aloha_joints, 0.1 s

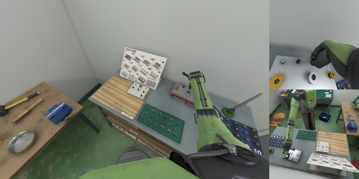R joints 32 38 62 -74 55, 561 -579 86, 3 -4 -100, 34 -94 5, 3, tips 15 38 124, 25 56 125, 6 57 125, -10 43 56. Torso joints 775. Base. Camera 126 -12 675, 63 -10 -77, -15 -99 0
[0.564, 0.661, 1.074, -1.289, 0.965, 0.03, 0.015, 0.038, 0.124, 0.025, 0.056, 0.125, 0.006, 0.057, 0.125, -0.010, 0.043, 0.056, 0.775, 0.000, 0.000, 0.000]

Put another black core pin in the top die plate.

[0.562, 0.659, 1.070, -1.281, 0.963, 0.00, 0.016, 0.050, 0.120, 0.023, 0.049, 0.122, 0.006, 0.051, 0.123, -0.010, 0.043, 0.056, 0.775, 0.000, 0.000, 0.000]
